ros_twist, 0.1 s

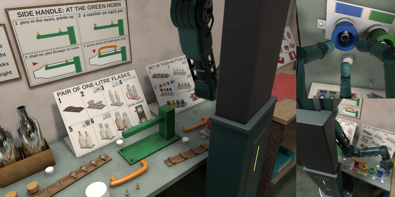R 61 -462 847, 0 0 -100, 50 87 0, 41, tips 0 -29 152, 25 14 153, -25 14 152. Base. Camera -327 627 1391, 63 -64 -44, -73 -68 -5

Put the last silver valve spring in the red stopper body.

twist: {linear: {x: 0.132, y: 0.064, z: 0.019}, angular: {x: 0.03, y: 0.01, z: 0.17}}
gripper: {position: 0.044}
thumb: {thumb_x: 0.000, thumb_y: 0.000, thumb_z: 0.000}
index: {index_x: 0.000, index_y: 0.000, index_z: 0.000}
middle: {middle_x: 0.000, middle_y: 0.000, middle_z: 0.000}
cmd_vel: {linear: {x: 0.000, y: 0.000}, angular: {z: 0.00}}
